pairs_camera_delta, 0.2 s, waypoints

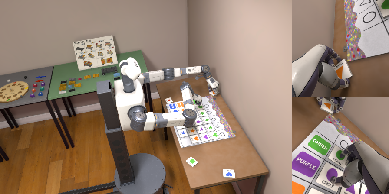R 398 69 2140, -1 79 61, 99 -9 14, 40, tips 15 9 124, 15 84 126, 6 44 74, -10 40 66, -21 39 60. L 574 -37 2274, 22 71 67, -52 -49 70, 35, tips 15 -11 125, 15 -79 125, 6 -43 71, -10 -41 63, -21 -40 57. Base. Camera 1474, -11 -77 -63

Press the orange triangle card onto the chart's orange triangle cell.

R: position x=+0 y=+0 z=+0 thumb thumb_x=+0 thumb_y=-1 thumb_z=+0 index index_x=+1 index_y=+0 index_z=+0 middle middle_x=+0 middle_y=+0 middle_z=+0 ring ring_x=+0 ring_y=+0 ring_z=-1 little little_x=+0 little_y=+0 little_z=+0 | L: position x=-10 y=-11 z=+0 grip=-4 thumb thumb_x=+0 thumb_y=-2 thumb_z=+0 index index_x=+0 index_y=+2 index_z=+0 middle middle_x=+0 middle_y=+0 middle_z=+0 ring ring_x=+0 ring_y=+0 ring_z=+0 little little_x=+0 little_y=+0 little_z=+0 | base forward=+0 left=+0 turn_left=+0.0
